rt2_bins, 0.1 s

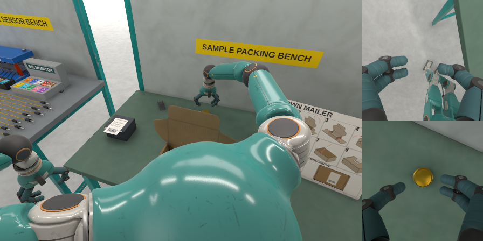R 646 -386 69, 19 -6 -98, -32 -95 0, 59, tips 0 -38 137, 12 37 138, -12 38 138. L 329 375 153, 13 5 -99, 42 -91 1, 48, tips 0 33 129, 12 -32 131, -12 -32 131. Base. Camera -163 105 752, 70 -29 -65, -39 -92 -1

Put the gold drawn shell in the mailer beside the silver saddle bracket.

0 128 128 127 128 128 128 136 128 128 128 128 128 128 128 128 128 128 128 128 128 128 128 157 128 128 128 128 128 128 128 128 128 128 128 128
